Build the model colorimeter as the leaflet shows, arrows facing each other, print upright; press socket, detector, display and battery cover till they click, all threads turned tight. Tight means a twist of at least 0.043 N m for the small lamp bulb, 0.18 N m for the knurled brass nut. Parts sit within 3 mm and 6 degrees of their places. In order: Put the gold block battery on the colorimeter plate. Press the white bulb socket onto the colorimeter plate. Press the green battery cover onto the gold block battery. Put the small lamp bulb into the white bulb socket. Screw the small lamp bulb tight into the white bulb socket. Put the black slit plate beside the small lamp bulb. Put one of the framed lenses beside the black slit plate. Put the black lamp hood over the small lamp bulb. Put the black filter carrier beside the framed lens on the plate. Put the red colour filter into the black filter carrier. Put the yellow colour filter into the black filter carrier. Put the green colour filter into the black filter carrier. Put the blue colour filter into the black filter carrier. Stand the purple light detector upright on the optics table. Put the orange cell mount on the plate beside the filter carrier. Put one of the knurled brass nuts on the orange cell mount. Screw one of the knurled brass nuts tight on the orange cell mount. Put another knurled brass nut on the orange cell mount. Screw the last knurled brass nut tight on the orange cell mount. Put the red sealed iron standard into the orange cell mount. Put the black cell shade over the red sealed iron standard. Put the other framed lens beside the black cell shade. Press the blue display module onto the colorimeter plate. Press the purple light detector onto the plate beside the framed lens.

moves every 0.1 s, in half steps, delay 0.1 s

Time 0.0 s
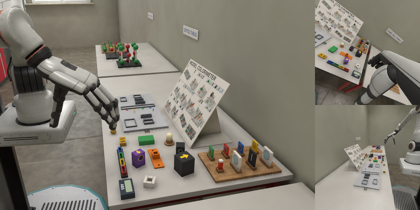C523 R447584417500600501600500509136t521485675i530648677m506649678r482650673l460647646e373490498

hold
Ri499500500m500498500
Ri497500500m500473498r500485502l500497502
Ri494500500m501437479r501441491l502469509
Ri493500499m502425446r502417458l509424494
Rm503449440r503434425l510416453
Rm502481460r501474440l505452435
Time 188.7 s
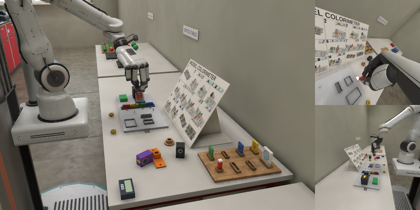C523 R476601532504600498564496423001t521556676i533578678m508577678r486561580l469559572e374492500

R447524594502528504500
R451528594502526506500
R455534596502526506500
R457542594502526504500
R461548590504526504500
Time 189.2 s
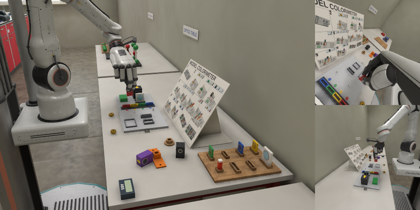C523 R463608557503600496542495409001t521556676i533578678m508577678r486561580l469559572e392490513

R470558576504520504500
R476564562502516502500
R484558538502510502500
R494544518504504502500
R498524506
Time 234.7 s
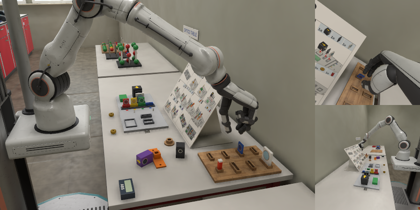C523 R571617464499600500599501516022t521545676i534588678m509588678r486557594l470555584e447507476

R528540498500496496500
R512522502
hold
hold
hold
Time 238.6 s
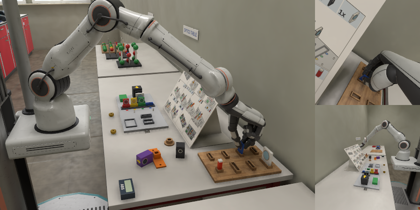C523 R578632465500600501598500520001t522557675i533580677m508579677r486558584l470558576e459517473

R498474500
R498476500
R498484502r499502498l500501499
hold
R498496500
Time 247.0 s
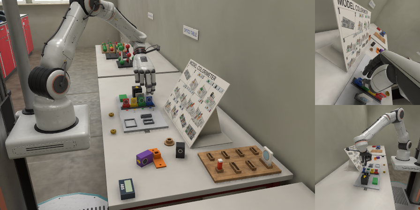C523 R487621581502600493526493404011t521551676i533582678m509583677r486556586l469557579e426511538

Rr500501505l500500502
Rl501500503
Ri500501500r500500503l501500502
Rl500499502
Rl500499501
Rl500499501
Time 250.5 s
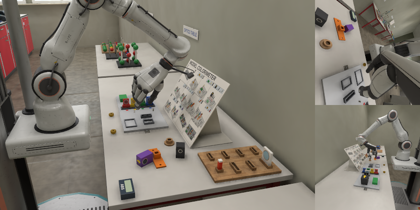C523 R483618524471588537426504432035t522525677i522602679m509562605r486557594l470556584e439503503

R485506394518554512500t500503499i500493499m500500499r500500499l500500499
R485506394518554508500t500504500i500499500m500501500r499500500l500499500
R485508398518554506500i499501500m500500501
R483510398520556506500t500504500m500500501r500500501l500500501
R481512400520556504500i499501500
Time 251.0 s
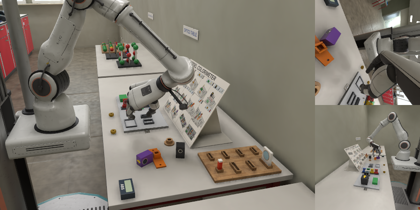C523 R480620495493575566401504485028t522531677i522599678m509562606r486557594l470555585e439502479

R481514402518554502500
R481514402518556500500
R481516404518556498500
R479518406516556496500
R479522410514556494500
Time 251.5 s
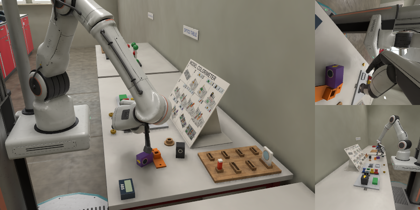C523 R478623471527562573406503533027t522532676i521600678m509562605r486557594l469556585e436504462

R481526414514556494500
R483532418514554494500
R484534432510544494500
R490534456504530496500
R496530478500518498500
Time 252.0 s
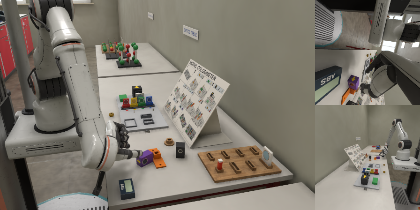C523 R475631448564550559432500574027t522532676i521600678m509562605r486557594l469556585e427511439

R500518492
R498504500
hold
R500498502500500500500
hold
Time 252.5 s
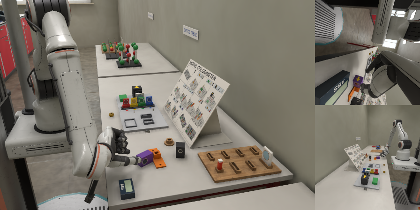C523 R475634447566550556435500576027t522532676i521600678m509562606r486557594l469556585e426512438

R500500502
hold
hold
R500498504
R500500506
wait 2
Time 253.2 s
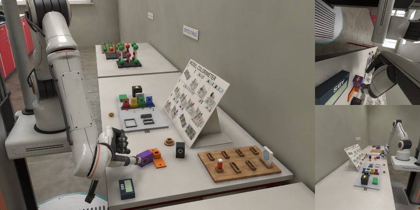C523 R475634447566550556435500576027t522532676i521600678m509562606r486557594l469556585e427512438

hold
R510506508
R520514514
R524518518
R522516516
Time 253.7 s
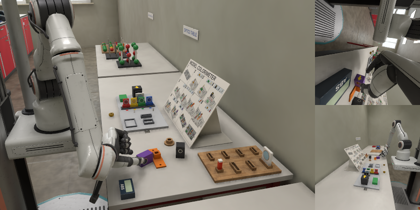C523 R478636449566550557435500576027t522532676i521600678m509562606r486557594l469556585e428513438

R522516516498498500500
R520512514
R514508510
R504506504
hold
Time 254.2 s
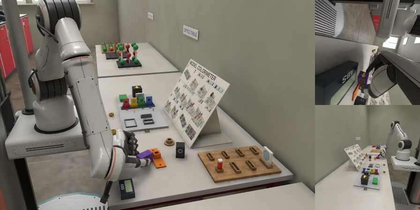C523 R483640453565550557434500575027t522532676i521600678m509562606r486557594l469556585e433516438

hold
Rt500502500i500497500
Rt500508500i500491500
Rt499511500i500488500
Rt500511500i501488500
Rt500505500i501494500
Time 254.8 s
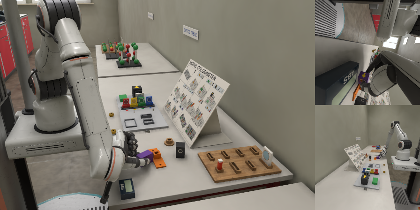C523 R483640452565550557434500575016t522540677i522592678m509562605r486557594l469556585e433516438

Rt500501499i500496498r500500499l501500499
Rt501507498i501491497m500500496r500500496l501500497
Rt501513496i502486495l501500496
Rt501515496m500500495r500500496l501501496
R500494500t501516496i502486496m500500495r500500496l501501496
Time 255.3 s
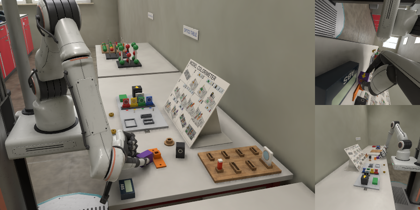C523 R483640452565550557434500575012t521541677i522588678m509562602r486557591l470556582e433516438

R500490500r500500496l501501497
R500486502m500500496r500501496l500501497
R498482502m500500496r500501496l500501497
R498478502
R500476502t502515496m500500496r499501496l500501497
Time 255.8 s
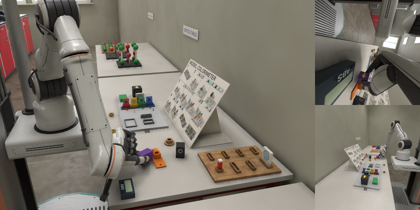C523 R483637452565551557434500575012t521542676i522588678m509562596r486558585l470558576e432514439

R500472502
R500468500m500501496r500501497l500501498
R498472500m500501497r500502498l500501498
R500476502
R500486502
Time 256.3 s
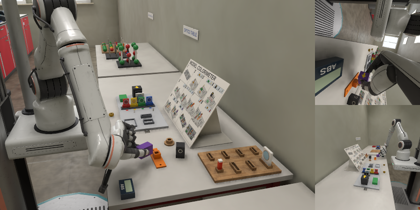C523 R483630452565551557434500575012t522542676i522588678m509563590r486560580l469559572e429510443

hold
hold
hold
R504490498498494506500
R510482492494486514500
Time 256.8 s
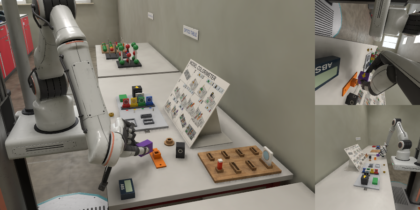C523 R483628452565550557434500575012t522542676i522588678m509563589r486560580l469560572e429509443

R520482488486474524500
R528488484478466532500
R534490482472462536500
R534492484468460536500
R534494486464462532500
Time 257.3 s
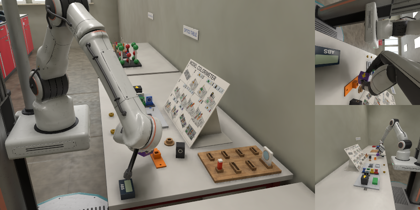C523 R487626449536572560419493558012t522542676i522588678m509563589r486560580l469560572e437511448

R532496488462464528500
R530496490458464524500
R530498490454464520500
R528500492452464516500
R526502492450464512500
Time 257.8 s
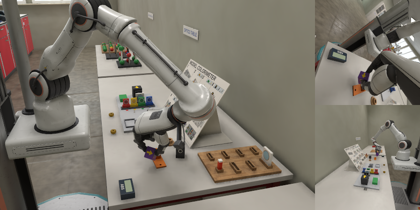C523 R493626444498594534406487531012t522542676i522588678m509563589r486560580l469560572e451515459

R524504492448464506500
R522504492448466500500
R520506494448466494500
R518512492450466490500
R514518492452466486500
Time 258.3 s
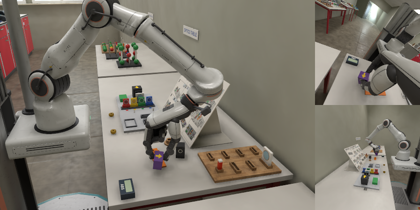C523 R500628438490598485401491504012t522542676i522588678m509563589r486560580l469560572e455514473

R512520492458470484500
R506522494472478484500
R504522496482484488500
R500514498
hold
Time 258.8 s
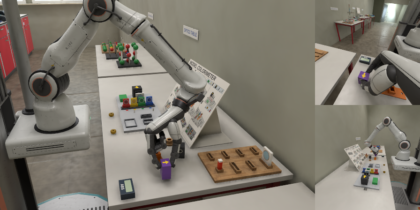C523 R504634435510587453402501481012t522542676i522588678m509563589r486560580l469560572e453511483

R498498500500500500500
hold
hold
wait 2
R496498498
R496498496
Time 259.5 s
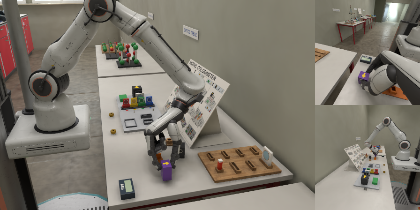C523 R504634434510587452402501481012t522542676i522588678m509563589r486560580l469560572e453511483

hold
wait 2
R498500500
R498504502498500500500
R498506502
R498506504496500500500
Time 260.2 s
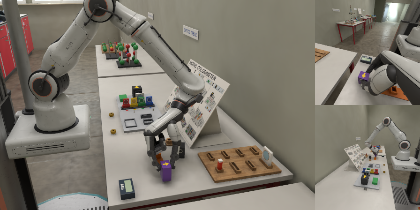C523 R504634434510587452402501481012t522542676i522588678m509563589r486560580l469560572e454511483

R498506502
R498508502
R498508500
R498508500
R498498500
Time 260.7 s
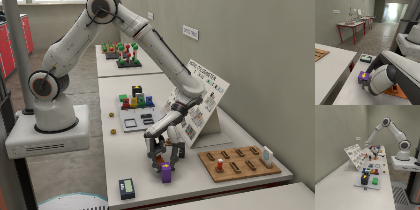C523 R504637435510586450402501481012t522542676i522588678m509563589r486560580l469560572e455513483

hold
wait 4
Rt501511497i502489497r500501500
Rt500504499i500496499
Rt500499500i500501500r500499500
Rt500499500r500499500
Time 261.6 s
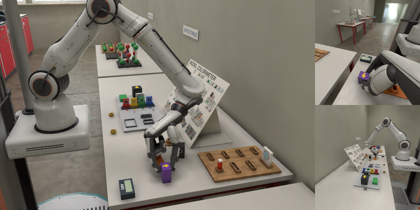C523 R504637435510586450402501481013t522541676i522588678m509563589r486561580l469560572e455513483

Rt500499500i500502500
Rt500498500i499502500
Rt500495500i499507500m500499502r500500502l500499502
Rt500494500i500507500m500497505r500499503
Rt500497500i500505500m500499509r500498508l500499506
Rm500500506r500499506l502496506
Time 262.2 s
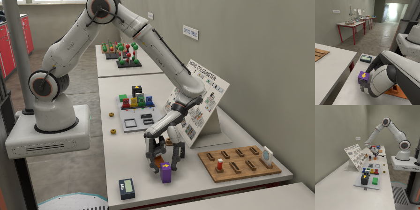C523 R504637435510586450402501481023t522535676i521597678m509561593r486559582l469559574e455513483

R498498500m500500507r500499504l501498507
R496490504m499500507r500500503l501499505
R496480510m499501506l500501504
R496462516m500501503r499500503l500500502
R494446520m500501502r499500503l500499502
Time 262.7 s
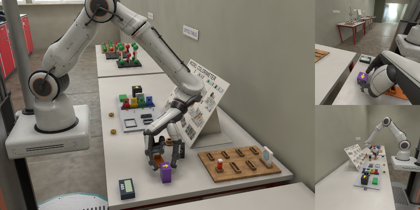C523 R504632437510586450402501481024t522535676i521598678m509562604r486558590l469556583e452510484

R494432520r500500503l501499501
R494428518r500500502
R496452510
hold
hold
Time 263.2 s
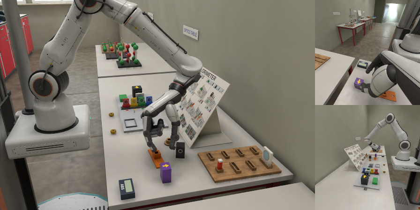C523 R503619440511586451402501480024t522535676i521598678m509562605r486557593l470555585e445505486

hold
R496492516512500504500
R492490538526498508500
R486498560542494512500
R482514572552492516500
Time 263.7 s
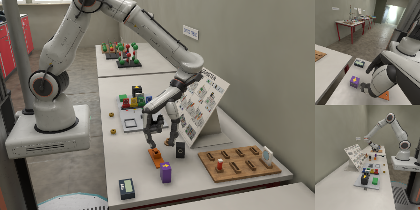C523 R502619446507592462402499480024t522535676i521598678m509562605r486557593l470555585e444504486

R482534570552490512500
R484550560544492508500
R488552540530494504500
R496544518516498502500
R498524504
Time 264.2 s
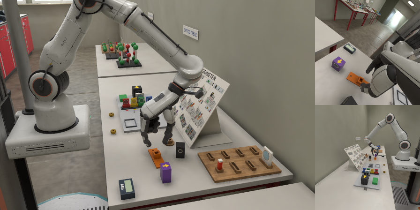C523 R498630463500600498404499472024t522535676i521598678m509562605r486557593l470555585e445505485

hold
R496498500
hold
R498500500
R498508496
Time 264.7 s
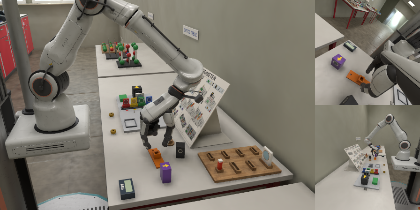C523 R498632464500600500404500473024t522535676i521598678m509562605r486557593l470555585e446506484

R496516494500498498500
R494524494
R494526494
R498524496
R500518498t500502500i500496500
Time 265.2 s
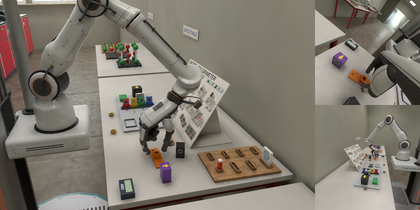C523 R497638462500600500404500472024t522535676i521598678m509562605r486557593l470555585e448507484

R498512500i500497500
R498508500t500507499i501492498m500500498r500500498l500501498
Rt500503500i500497500m500500501r500500501l500501500
Rt500504499i500494499m500500499r500500499l500500499
Rt499499501i499501501m500500501r500500501l500499501
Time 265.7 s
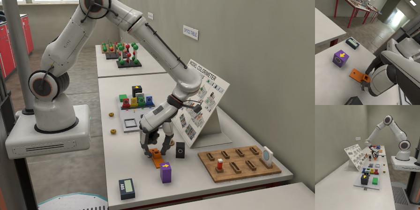C523 R497640462500600499404500472016t522540676i522593678m509562605r486557593l470556584e450508484

Rt500504500i500496500
Rt500509501i500495501
Rt500504500i500495500
Rt500499500i500498500
Rt500505498i501492497m500500499r500500499l501501499
